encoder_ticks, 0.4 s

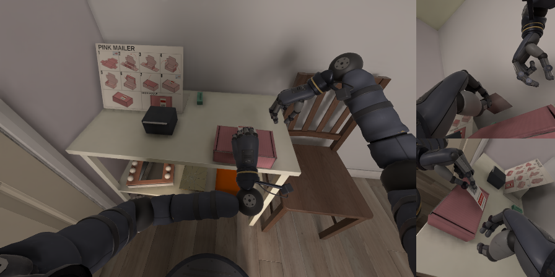R joints 67 34 -40 70 90 -94 -54, 608 -213 888, -1 0 -100, 13 99 0, 20, tips 15 30 124, 24 65 126, 6 64 125, -10 40 66, -21 39 60. L joints 35 3 -78 99 -73 -84 85, 527 -84 889, 96 1 -29, -29 -11 -95, 0, tips 15 -43 123, 17 -53 125, 6 -46 63, -10 -43 56, -22 -42 51. Torso joints 561. Base. Head 6 47. Camera 130 9 1272, 68 7 -73, 10 -99 0
2809,2438,1587,2841,3067,974,1433,20,15,30,124,24,65,126,6,64,125,-10,40,66,-21,39,60,2450,2077,1166,3173,1213,1092,3020,0,15,-43,123,17,-53,125,6,-46,63,-10,-43,56,-22,-42,51,561,0,0,2048,2115,2582

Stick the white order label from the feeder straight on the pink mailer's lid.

2806,2400,1570,2881,3045,985,1488,20,15,30,125,24,65,126,6,64,125,-10,40,67,-21,39,60,2446,2095,1161,3180,1221,1112,3041,0,16,-52,121,18,-44,121,6,-45,63,-10,-43,55,-22,-42,51,561,0,0,2048,2115,2583
